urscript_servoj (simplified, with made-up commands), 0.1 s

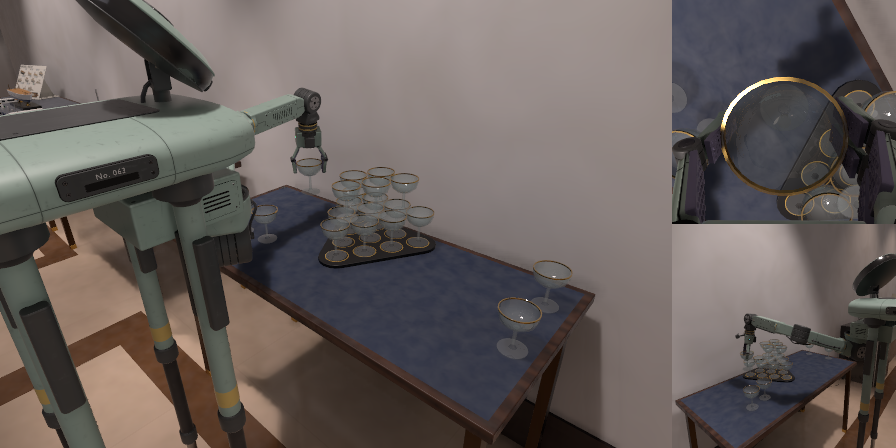R joints -62 110 93 61 80 91 -54, 797 354 215, 10 14 -98, 81 -58 0, 87. Torso joints 585. Base. Camera -186 -748 714, 64 63 -44, 69 -72 -3
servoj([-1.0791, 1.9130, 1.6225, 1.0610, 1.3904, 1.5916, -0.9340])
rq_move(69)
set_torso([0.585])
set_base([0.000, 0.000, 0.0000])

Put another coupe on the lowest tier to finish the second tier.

servoj([-0.9648, 1.9432, 1.6254, 0.9881, 1.3790, 1.6378, -0.9922])
rq_move(88)
